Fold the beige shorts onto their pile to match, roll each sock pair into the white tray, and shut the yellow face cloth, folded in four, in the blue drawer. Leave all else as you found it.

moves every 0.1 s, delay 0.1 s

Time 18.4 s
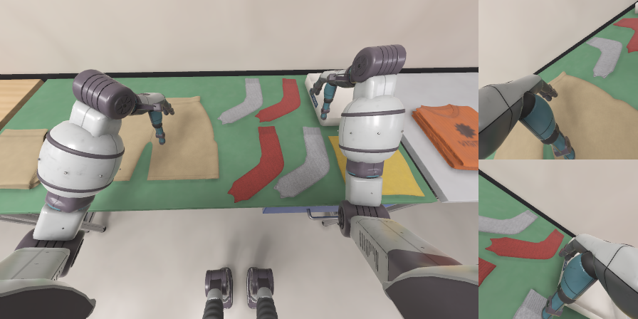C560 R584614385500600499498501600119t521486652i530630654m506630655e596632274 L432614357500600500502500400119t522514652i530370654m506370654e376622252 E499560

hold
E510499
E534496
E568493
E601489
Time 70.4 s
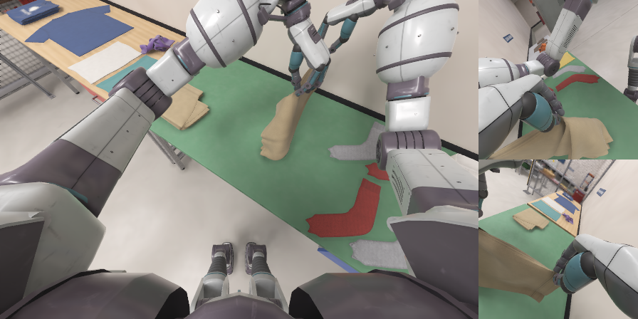C563 R582588409501600500418500557000t521551651i528572655m506572654e617598308 L548588361500600500418500557000t514446651i530435654m507430655e436578339 E500563

R498499497500498500500 L502499495500498500500
R496498493500496500500e505497498 L505498490500496500500
R495498490500494500500e509495496 L507498486500494500500
R495497489500493500500e511494495 L508497484500493500500
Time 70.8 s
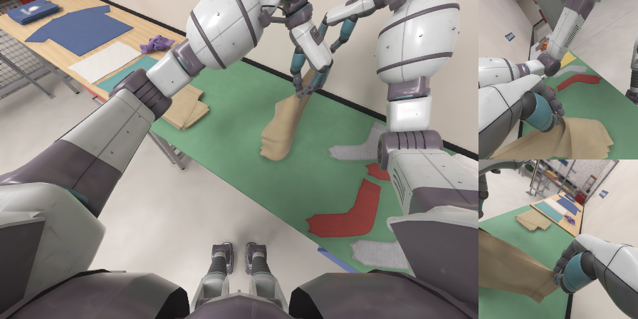C563 R581588407501600500416501554000t521551651i528572655m506572654e618598307 L550588358500600500416500554000t514446651i530435654m507431655e436578338 E500563

R494498488500492501500e514492494 L508498482500492500500m500512494
R493498487499491501500e516491494 L509498481500491500500
R494498486499491500500e512493496 L510497480500491500500
R493498486500491500500e506497497 L510497479499491499500
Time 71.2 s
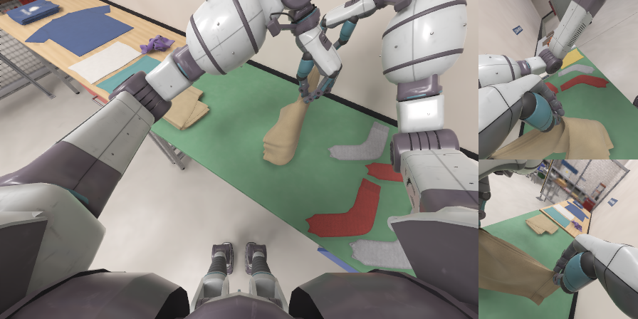C563 R579587402501600500410500544000t522551651i528572655m506572654e623594305 L553587351499600500410499544000t514446651i530435654m506431655e435580338 E500563

R492496486500490501500e508495496 L510497478500491499500
R492496485499490501500e512490496 L510497477500490500500
R492498485499490500500e510492496 L511497478500490500500
R493497485500490500500e510491496 L511497479500490499500
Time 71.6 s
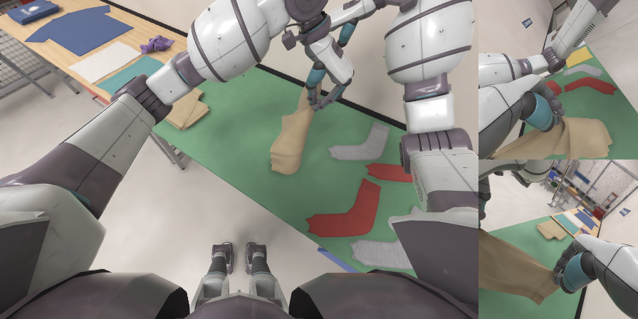C563 R575586396500600500405500531000t522551651i528572655m506572654e627592303 L558586342499600500405499531000t514446651i531435654m506431655e435581337 E500563

R493497486500491500500e512489496 L510497480500491499500
R493498487499491500500e510491497 L509498480500492500500
R493499488499492501500e506494498 L509497482500492500500
R494497489499493501500e506494498 L509496483500493500500
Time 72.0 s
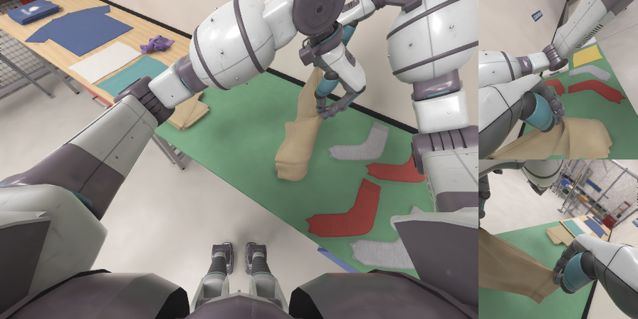C563 R572586391501600500402501518000t522551651i528572655m506571654e632588302 L562585333500600500402500518000t514446651i531435654m506431655e437582337 E500563

R496497490500494500500e507492498 L507497486500494500500
R496500492500494500500e506493498 L506500488500495500500
R497504499e502496500 L503504497500496500500
R498509506 L500509505
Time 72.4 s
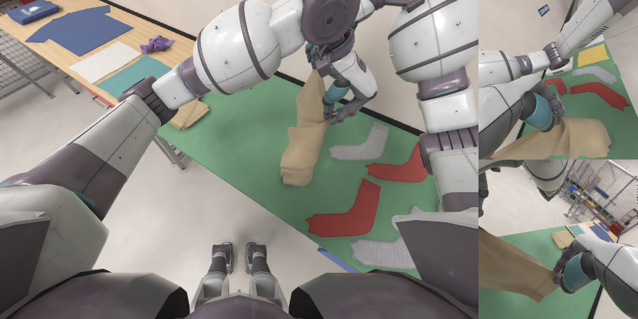C563 R570585387501600501400501509000t523551651i528572655m506571654e634586301 L565585328500600500400500509000t514446651i531435654m506431655e439582338 E500563

R498515511 L497514510t511473488
R497515513 L497515512
R497516513 L497516512
R496517513 L497517512
